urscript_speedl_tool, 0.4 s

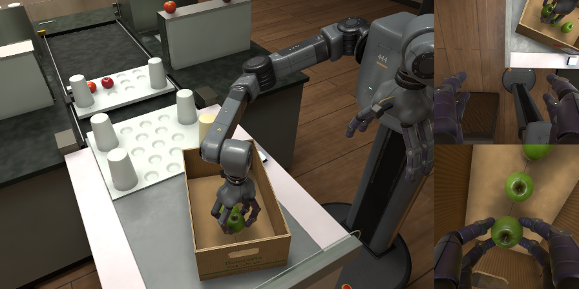R 23 875 641, -3 100 -9, 88 7 47, 44, tips 23 -31 175, 22 33 175, -22 31 175, -22 -30 175. L 371 534 587, 0 100 0, -48 0 88, 151, tips 22 88 176, 22 -88 176, -22 -88 176, -22 88 176. Camera 958, -3 65 76, 100 4 0

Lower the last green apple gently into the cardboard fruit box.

speedl(in_tool([-0.002, 0.002, 0.105, 0.00, 0.00, 0.00]), a=5) # right
rq_move(205) # right
set_thumb([0.000, 0.000, 0.000]) # right
set_index([0.000, 0.000, 0.002]) # right
set_middle([0.000, 0.000, 0.002]) # right
set_ring([0.000, 0.000, 0.002]) # right
speedl(in_tool([0.000, 0.000, 0.000, 0.00, 0.00, 0.00]), a=5) # left
rq_move(0) # left
set_thumb([0.000, 0.000, 0.000]) # left
set_index([0.000, 0.000, 0.000]) # left
set_middle([0.000, 0.000, 0.000]) # left
set_ring([0.000, 0.000, 0.000]) # left
